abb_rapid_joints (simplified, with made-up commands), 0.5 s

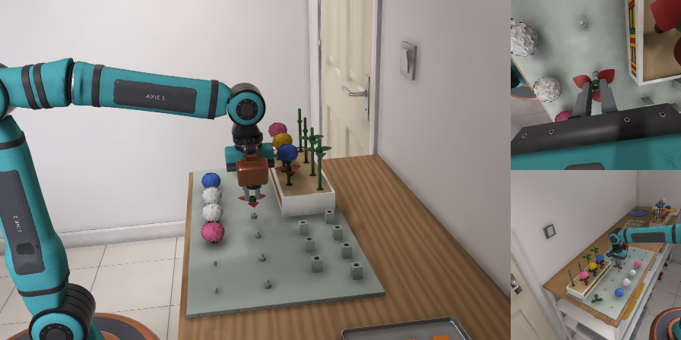R joints -4 -8 111 0 77 90, 568 36 74, 0 0 -100, 100 6 0, 15. Camera 572 -1054 595, 1 92 -39, 100 -3 -7
MoveAbsJ [-4.0,-8.2,110.8,0.1,77.2,90.5], v10, fine, tool0;
g_MoveTo 15.1;

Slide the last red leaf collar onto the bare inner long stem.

MoveAbsJ [-8.5,-4.7,95.2,0.1,89.4,95.0], v300, fine, tool0;
g_MoveTo 10.2;
